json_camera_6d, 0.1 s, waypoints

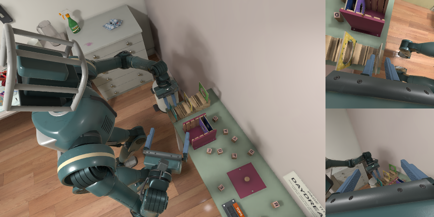R 23 86 671, 21 -82 53, 97 9 -24, 110. L 46 -18 1028, 30 79 53, -91 41 -10, 28. Base. Camera 988, -13 -50 -85
{"right": {"position": [0.023, 0.086, 0.671], "rotation": [-0.148, -0.565, -0.811, 0.966, 0.093, -0.242], "gripper": 0.110}, "left": {"position": [0.046, -0.018, 1.028], "rotation": [0.299, 0.449, -0.842, -0.907, 0.409, -0.104], "gripper": 0.028}, "base": [0.000, 0.000, 0.000]}

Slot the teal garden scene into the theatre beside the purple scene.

{"right": {"position": [0.023, 0.086, 0.671], "rotation": [-0.148, -0.565, -0.811, 0.966, 0.093, -0.242], "gripper": 0.110}, "left": {"position": [0.050, -0.004, 1.053], "rotation": [0.302, 0.455, -0.837, -0.907, 0.409, -0.105], "gripper": 0.018}, "base": [0.000, 0.000, 0.000]}
